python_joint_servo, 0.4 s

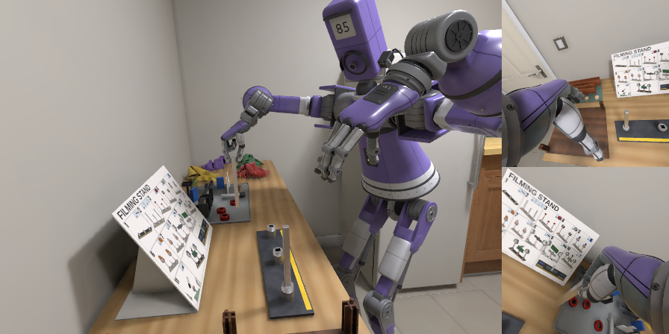R joints 124 47 -92 116 -120 94 -88, 526 -174 1071, 1 -1 -100, 91 -42 2, 2, tips 15 34 124, 16 58 126, 7 45 63, -10 43 55. L joints 99 73 -46 92 88 -80 22, 528 373 1161, 0 -26 -97, -100 0 0, 96, tips 15 12 123, 21 -106 124, 4 -106 125, -13 -107 122. Torso joints 449. Base. Camera 871 710 1283, -41 -88 -25, -90 44 -6
right.servo_j([2.162, 0.816, -1.613, 2.016, -2.089, 1.632, -1.536])
right.gripper.move(0.002)
right.move_thumb(0.015, 0.034, 0.124)
right.move_index(0.016, 0.058, 0.126)
right.move_middle(0.007, 0.045, 0.063)
right.move_ring(-0.010, 0.043, 0.055)
left.servo_j([1.734, 1.266, -0.810, 1.611, 1.528, -1.396, 0.391])
left.gripper.move(0.096)
left.move_thumb(0.015, 0.012, 0.123)
left.move_index(0.021, -0.106, 0.124)
left.move_middle(0.004, -0.106, 0.125)
left.move_ring(-0.013, -0.107, 0.122)
torso.move(0.449)
base.move(0.000, 0.000, 0.000)

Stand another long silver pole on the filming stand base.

right.servo_j([2.145, 0.545, -1.625, 2.084, -2.049, 1.778, -1.228])
right.gripper.move(0.000)
right.move_thumb(0.017, 0.047, 0.120)
right.move_index(0.018, 0.046, 0.121)
left.servo_j([1.726, 1.268, -0.812, 1.612, 1.529, -1.391, 0.390])
torso.move(0.450)
